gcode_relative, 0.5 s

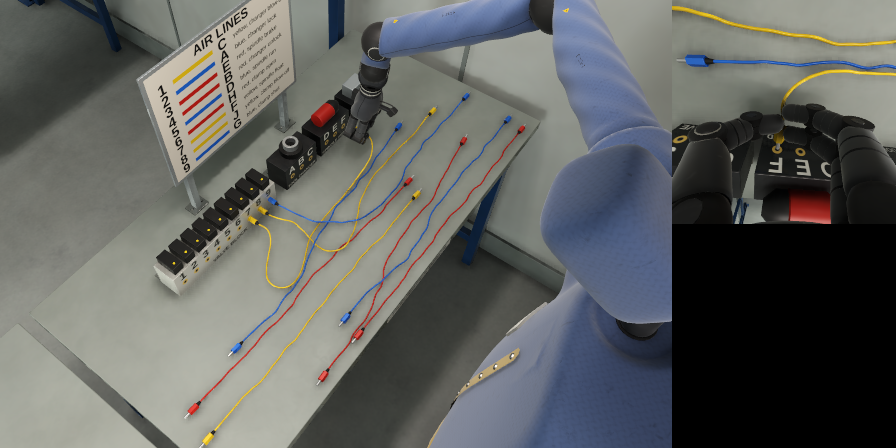R 844 -555 905, 10 2 -99, -13 99 0, 0, tips 0 -12 158, 15 7 159, -15 10 160. Base. Camera 125 410 2230, 36 -42 -83, -76 -65 0

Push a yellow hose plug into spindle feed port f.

G91 G1 X9.4 Y0.5 Z-8.4 A-0.1 B-0.1 C0.3 S0.0
